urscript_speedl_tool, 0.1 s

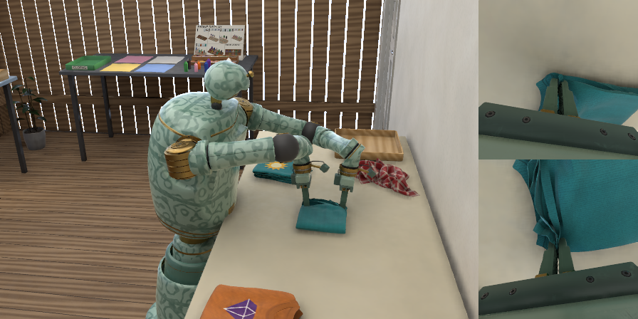R 228 899 1657, 12 98 -15, -20 -12 -97, 5. L 357 900 1630, -12 99 -10, -20 -13 -97, 5. Base. Camera 919, -1 40 92, 100 3 0

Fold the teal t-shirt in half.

speedl(in_tool([0.007, -0.006, -0.030, 0.00, 0.00, 0.00]), a=5) # right
rq_move(214) # right
speedl(in_tool([0.002, -0.007, -0.021, 0.02, -0.09, -0.01]), a=5) # left
rq_move(214) # left
set_base([0.000, 0.000, 0.00])
